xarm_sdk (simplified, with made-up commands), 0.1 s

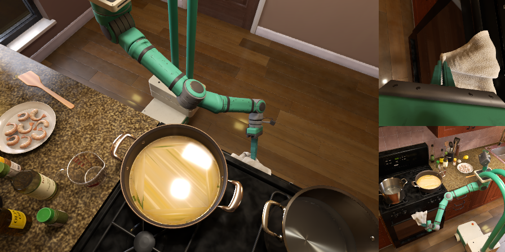R 53 786 768, 66 43 -62, 74 -19 65, 5. Camera 613 707 1900, -41 -24 -88, -54 84 2
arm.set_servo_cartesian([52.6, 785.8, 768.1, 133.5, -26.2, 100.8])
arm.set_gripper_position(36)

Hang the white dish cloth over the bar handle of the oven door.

arm.set_servo_cartesian([52.4, 785.6, 767.8, 133.5, -26.2, 101.3])
arm.set_gripper_position(301)
